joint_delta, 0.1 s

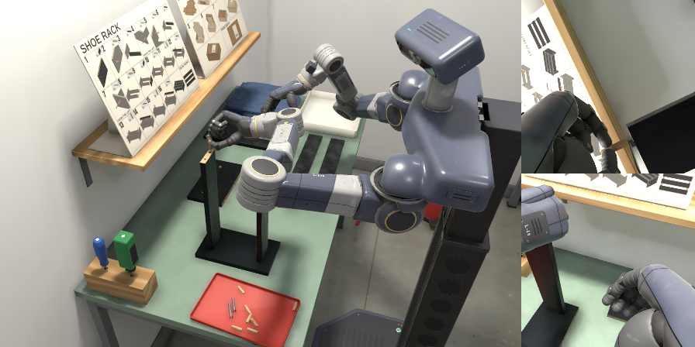R joints 45 69 -42 119 69 -99 64, 443 -118 371, 0 50 -87, 100 -1 -1, 50, tips 15 14 125, 21 79 125, 4 79 126, -12 80 122, -28 82 109. L joints 16 102 -94 101 24 -89 16, 591 68 389, 68 67 -28, -70 71 0, 0, tips 18 -36 106, 19 -54 108, 7 -45 63, -10 -43 56, -22 -42 51. Torso joints 612. Base. Camera 138 1000 1093, 24 -75 -62, -95 -31 0

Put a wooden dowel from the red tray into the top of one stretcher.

Rt501500500i500500500r500499500l500500500 L501495495501489501508500t500496498i501504497m500500500r500500500l501500500 B500500500
